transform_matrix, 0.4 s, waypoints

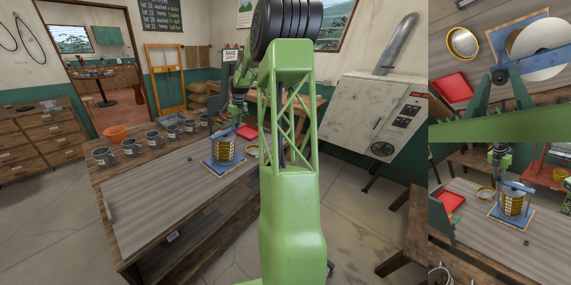R 837 -102 253, 0 0 -100, -46 89 0, 37. Base. Head -10 33. Camera 28 179 681, 83 -15 -54, -18 -98 0
matrix: -0.889 -0.459 0.001 0.837 -0.459 0.889 -0.002 -0.102 0.000 -0.003 -1.000 0.253; gripper: 0.037
base: 0.000 0.000 0.000
head: -0.176 0.576

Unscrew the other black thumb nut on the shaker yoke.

matrix: -0.986 0.165 -0.001 0.837 0.165 0.986 -0.003 -0.101 0.000 -0.003 -1.000 0.253
